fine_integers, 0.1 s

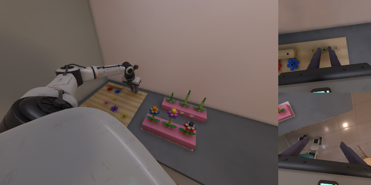R 366 -246 339, 0 0 -100, 0 -100 0, 128. L 498 587 40, 31 16 -94, 46 -89 0, 29. Base. Head 51 40. Camera 124 66 551, 48 60 -64, 78 -63 0
36561,-24591,33930,-31414,28,-13,12800,49782,58747,3972,-29306,-7189,-5193,2937,0,0,0,8913,6929

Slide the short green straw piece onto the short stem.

36553,-24600,33931,-31413,29,-12,12800,49947,58927,3387,-29271,-7174,-5218,2762,-2,-3,-2,8907,6930
